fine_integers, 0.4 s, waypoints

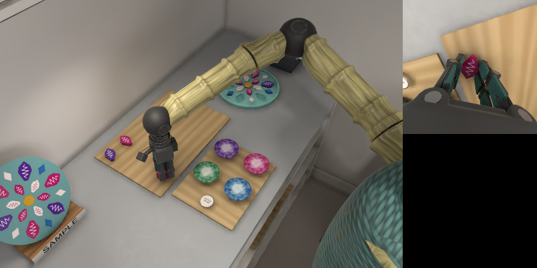R 723 70 839, -1 0 -100, 90 -43 -1, 33. Base. Camera 142 542 1823, 45 -51 -74, -75 -66 0
72269,6950,83909,-26527,-16772,162,3346,0,0,0

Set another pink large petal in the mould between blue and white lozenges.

72269,6950,85909,-26475,-16906,142,2382,-13,3,5
